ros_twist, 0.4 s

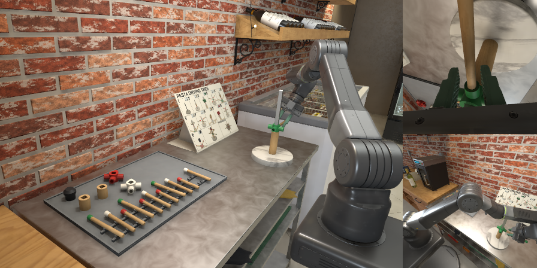R 474 -520 156, 27 45 -85, -94 -9 -34, 26. Base. Camera 18 759 577, 54 -76 -35, -81 -59 5

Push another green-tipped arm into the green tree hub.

twist: {linear: {x: -0.005, y: -0.011, z: 0.019}, angular: {x: 0.00, y: 0.00, z: 0.00}}
gripper: {position: 0.026}
cmd_vel: {linear: {x: 0.000, y: 0.000}, angular: {z: 0.000}}
